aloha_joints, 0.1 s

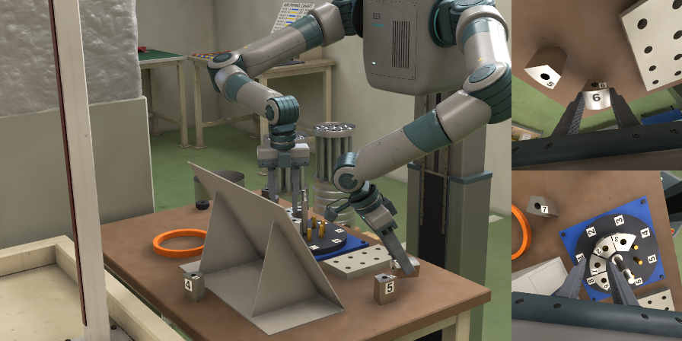R joints 71 13 -96 99 -110 84 -152, 514 22 104, -1 -2 -100, -87 50 0, 44. L joints 73 49 -110 97 -93 86 27, 438 383 53, -45 19 -87, -39 -92 0, 49. Torso joints 884. Base. Camera 1532 1497 725, -51 -81 -28, -84 54 -3
[1.270, 0.861, -1.912, 1.688, -1.619, 1.492, 0.463, 0.39, 1.240, 0.234, -1.682, 1.734, -1.917, 1.459, -2.653, 0.35, 0.884, 0.000, 0.000, 0.000]

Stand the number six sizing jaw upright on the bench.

[1.291, 0.943, -1.914, 1.835, -1.750, 1.423, 0.403, 0.31, 1.227, 0.251, -1.654, 1.738, -1.921, 1.479, -2.456, 0.35, 0.884, 0.000, 0.000, 0.000]
